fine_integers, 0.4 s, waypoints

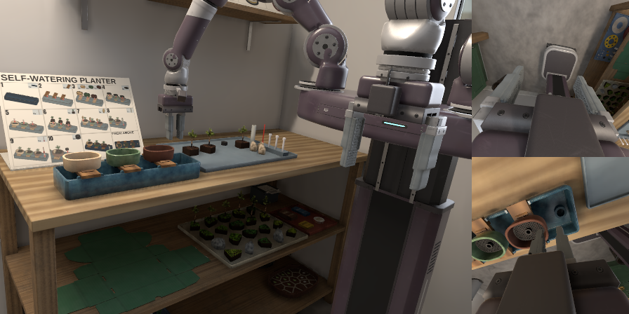R 289 -528 132, -3 1 -100, -99 16 3, 23. L 378 167 251, 0 0 -100, 0 -100 0, 94. Base. Camera 850 384 380, -65 -71 -27, -76 65 10
28859,-52784,13219,20268,-23812,-385,2253,37825,16737,25110,-31405,1,25,9400,0,0,0

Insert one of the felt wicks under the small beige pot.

14760,-53334,12739,14212,-26973,-1322,2253,37826,16653,25135,-31390,3,15,9400,1,-4,2
